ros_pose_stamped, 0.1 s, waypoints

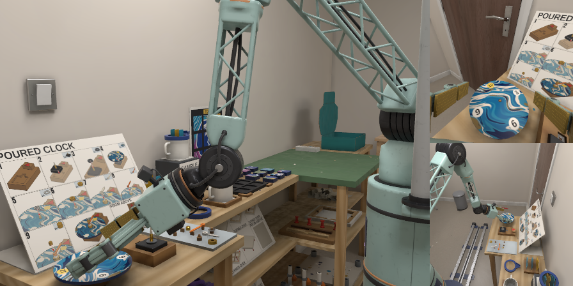R 556 705 868, 73 41 -55, 49 -87 0, 176. Camera -109 1240 1212, 54 -83 -14, -84 -54 -1
pose: {position: {x: 0.5556, y: 0.7050, z: 0.8680}, orientation: {x: -0.852, y: -0.224, z: -0.459, w: 0.118}}
gripper: {position: 0.1756}

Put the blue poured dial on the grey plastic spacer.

pose: {position: {x: 0.5558, y: 0.7033, z: 0.8678}, orientation: {x: -0.851, y: -0.226, z: -0.457, w: 0.122}}
gripper: {position: 0.1758}
